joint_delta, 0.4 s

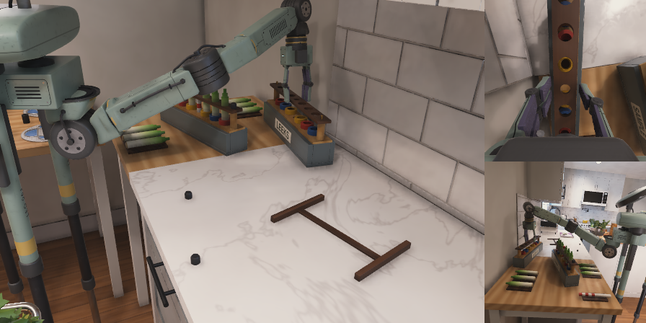R joints 1 114 -88 46 -82 113 -58, 817 215 144, 5 -17 -98, -97 -23 0, 50. Torso joints 611. Base. Camera 606 -991 512, 3 90 -44, 100 -3 1

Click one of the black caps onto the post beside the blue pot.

R543534515531528521497500 B500500500
